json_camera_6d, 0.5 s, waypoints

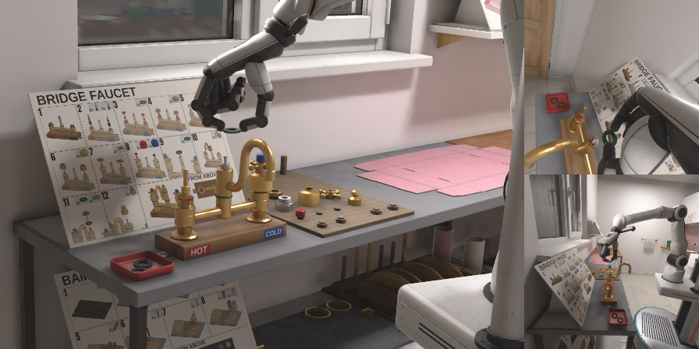R -57 -79 1626, -4 98 17, -100 -5 6, 12, tips 24 42 155, 25 88 157, 9 62 95, -14 59 85, -30 58 77. Base. Camera 559, 4 -96 -26
{"arm": {"position": [-0.057, -0.079, 1.626], "rotation": [-0.064, 0.165, -0.984, -0.997, -0.052, 0.056], "gripper": 0.012, "thumb": [0.024, 0.042, 0.155], "index": [0.025, 0.088, 0.157], "middle": [0.009, 0.062, 0.095], "ring": [-0.014, 0.059, 0.085], "little": [-0.030, 0.058, 0.077]}, "base": [0.000, 0.000, 0.000]}

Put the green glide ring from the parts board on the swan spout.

{"arm": {"position": [-0.073, -0.039, 1.622], "rotation": [-0.063, 0.161, -0.985, -0.997, -0.060, 0.054], "gripper": 0.000, "thumb": [0.025, 0.045, 0.153], "index": [0.025, 0.086, 0.155], "middle": [0.009, 0.062, 0.095], "ring": [-0.014, 0.059, 0.084], "little": [-0.030, 0.058, 0.076]}, "base": [0.000, 0.000, 0.000]}
